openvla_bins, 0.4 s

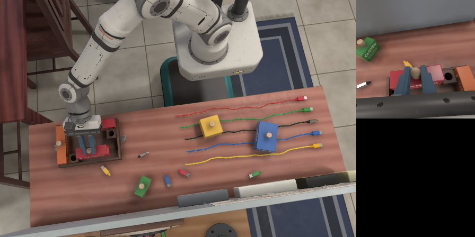R -301 107 976, 5 87 49, -100 7 -1, 17. Camera 1099, 0 -24 -97

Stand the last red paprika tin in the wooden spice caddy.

122 131 134 128 128 128 1
